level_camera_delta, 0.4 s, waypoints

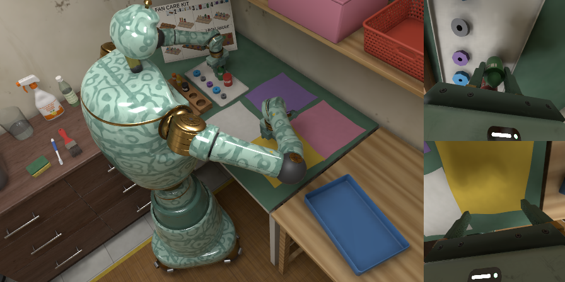R 88 1116 818, 0 100 0, 60 0 -80, 110. L -129 1195 1366, 1 100 -1, 80 0 59, 39. Base. Camera 1237, -11 79 61, 99 14 0

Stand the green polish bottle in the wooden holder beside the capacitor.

R500500500 L500481500500500500497 B500500500
